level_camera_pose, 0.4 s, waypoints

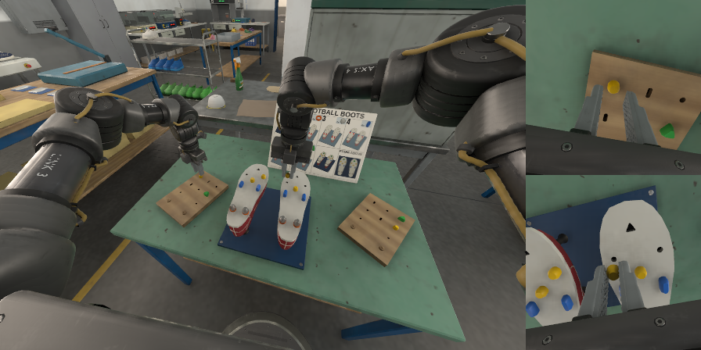R 82 400 408, 0 100 0, 96 0 -26, 14. L -283 534 562, 0 100 0, 81 0 -58, 25. Base. Camera 592, 0 71 71, 100 0 0
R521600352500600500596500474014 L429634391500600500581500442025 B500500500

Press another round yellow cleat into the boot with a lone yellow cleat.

R521605352500600500596500474000 L429639390
